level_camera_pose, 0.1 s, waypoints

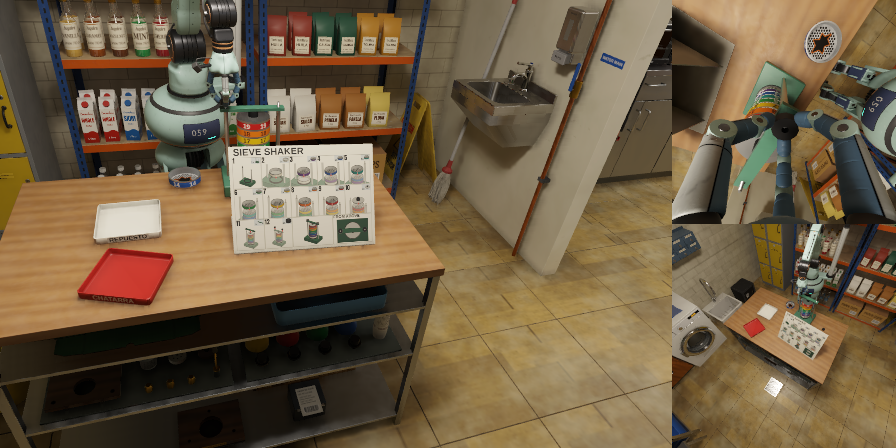R -296 565 1438, 0 100 1, -25 -1 97, 26, tips 0 -20 146, 19 11 146, -18 11 146. Base. Camera 879, 5 57 82, 100 -8 0
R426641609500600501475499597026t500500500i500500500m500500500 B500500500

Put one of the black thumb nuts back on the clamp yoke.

R426642609500600501475499597012t500513495i484490492m518491491 B499500500
